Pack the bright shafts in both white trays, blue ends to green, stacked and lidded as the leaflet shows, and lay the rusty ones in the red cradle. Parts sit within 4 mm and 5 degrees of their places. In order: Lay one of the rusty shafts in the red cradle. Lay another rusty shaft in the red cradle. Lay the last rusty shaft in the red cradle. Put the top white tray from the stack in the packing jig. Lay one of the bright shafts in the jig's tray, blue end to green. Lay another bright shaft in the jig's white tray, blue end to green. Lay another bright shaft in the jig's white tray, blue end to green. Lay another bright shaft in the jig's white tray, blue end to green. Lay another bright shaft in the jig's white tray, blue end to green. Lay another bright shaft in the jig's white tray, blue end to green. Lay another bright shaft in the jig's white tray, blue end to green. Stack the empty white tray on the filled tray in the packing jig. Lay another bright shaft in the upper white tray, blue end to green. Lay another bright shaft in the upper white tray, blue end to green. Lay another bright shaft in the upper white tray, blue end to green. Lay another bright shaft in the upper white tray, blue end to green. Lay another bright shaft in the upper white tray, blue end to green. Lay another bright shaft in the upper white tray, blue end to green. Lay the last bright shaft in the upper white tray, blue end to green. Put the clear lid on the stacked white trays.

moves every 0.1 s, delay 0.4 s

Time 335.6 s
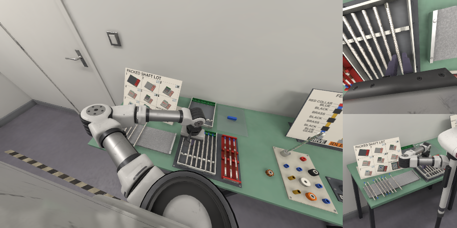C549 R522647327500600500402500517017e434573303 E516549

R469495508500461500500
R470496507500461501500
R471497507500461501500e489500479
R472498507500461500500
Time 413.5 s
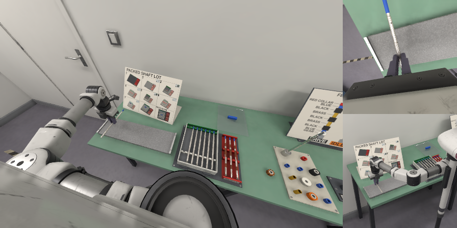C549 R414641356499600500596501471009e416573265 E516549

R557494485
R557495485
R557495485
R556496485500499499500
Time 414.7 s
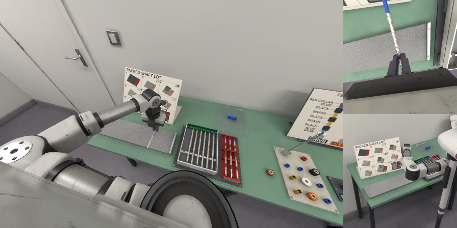C549 R483635338500600500596500472009e420565277 E516549

R549507487
R538510490e522511532
R526512493e516511522
R513509496
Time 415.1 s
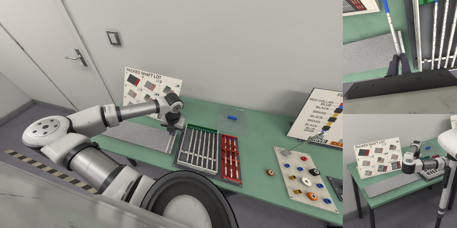C549 R506636331500600500596500472009e428565293 E516549

hold
hold
hold
hold
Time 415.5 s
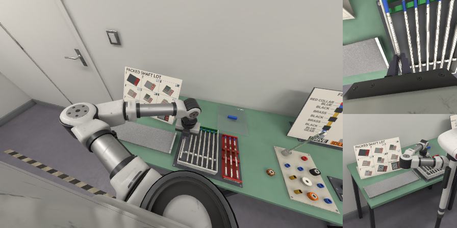C549 R520640327500600500596500472009e435567303 E516549

R501505500
R501511500
R501514500
R500514501
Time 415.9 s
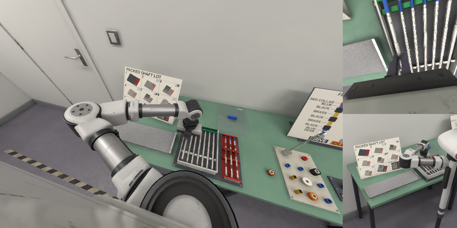C549 R521640327500600500596500472009e435567303 E516549

R500511500
R500508500500500500510
R500504500500500500503
hold
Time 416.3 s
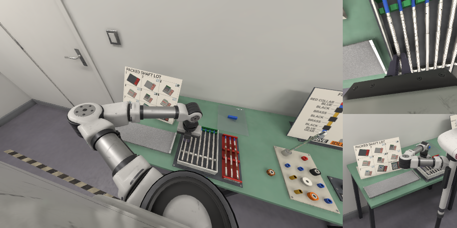C549 R521645327500600500596500472009e435570304 E516549

hold
hold
hold
hold
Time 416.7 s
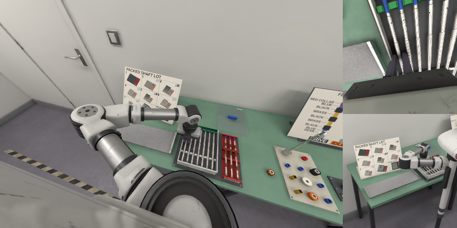C549 R521648327500600500596500472018e435571304 E516549

hold
R502489500500500500516
R506478503500501500500
R520474512500506500500
R535479521500512500500
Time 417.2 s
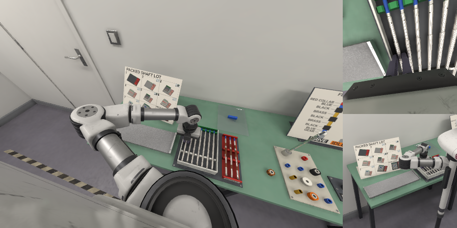C549 R521648328500600500596500472012e435571304 E516549

R546485527500518500500
R550490529500522500500
R551493530500526500500
R551496529500529500500
